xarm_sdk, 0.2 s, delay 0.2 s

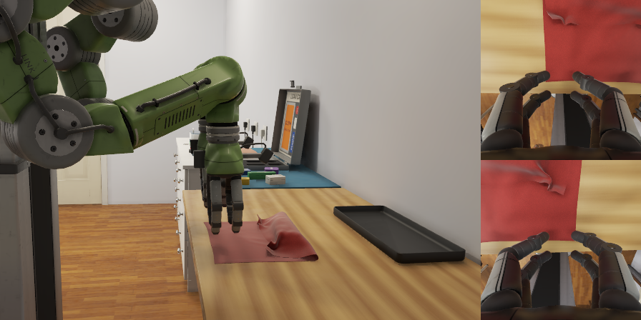R 272 -85 67, 3 0 -100, -1 -100 0, 33, tips 18 -25 146, 18 24 146, -18 24 147, -18 -25 147. L 275 95 67, 5 0 -100, -1 -100 0, 34, tips 19 25 147, 18 -25 146, -18 -24 147, -18 25 147. Base. Camera 162 -875 312, 17 97 -16, 99 -17 3
right.set_servo_cartesian([272.2, -85.0, 67.1, 179.8, -1.8, -0.4])
right.set_gripper_position(224)
right.move_thumb(18.1, -25.2, 146.3)
right.move_index(18.4, 24.1, 146.3)
right.move_middle(-18.4, 24.4, 146.7)
right.move_ring(-18.4, -24.5, 146.7)
left.set_servo_cartesian([274.9, 94.5, 67.0, 179.9, -2.8, -0.8])
left.set_gripper_position(229)
left.move_thumb(18.6, 25.1, 146.5)
left.move_index(18.4, -24.8, 146.5)
left.move_middle(-18.4, -24.2, 146.6)
left.move_ring(-18.4, 24.7, 146.8)
base.move(0.0, 0.0, 0.0)

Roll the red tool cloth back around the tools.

right.set_servo_cartesian([238.6, -89.5, 64.0, 180.0, 0.2, -0.5])
right.set_gripper_position(229)
right.move_thumb(18.1, -25.5, 146.3)
right.move_index(18.4, 24.5, 146.3)
right.move_middle(-18.4, 24.9, 146.7)
right.move_ring(-18.4, -25.0, 146.6)
left.set_servo_cartesian([240.8, 99.3, 64.9, 180.3, -0.4, -0.9])
left.set_gripper_position(234)
left.move_thumb(18.7, 25.4, 146.5)
left.move_index(18.4, -25.4, 146.4)
left.move_middle(-18.4, -24.7, 146.6)
left.move_ring(-18.4, 25.2, 146.7)
